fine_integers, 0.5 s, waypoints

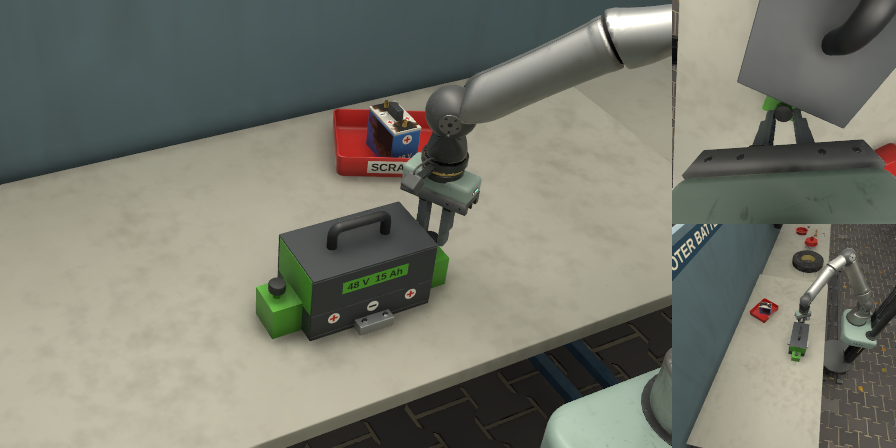R 476 175 926, 0 0 -100, 86 51 0, 24. Camera -519 916 1918, 68 -39 -63, -45 -89 6
47581,17483,92577,-15493,-27301,2,2442

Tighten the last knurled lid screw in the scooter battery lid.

46902,17534,92469,-28065,-14111,16,1842
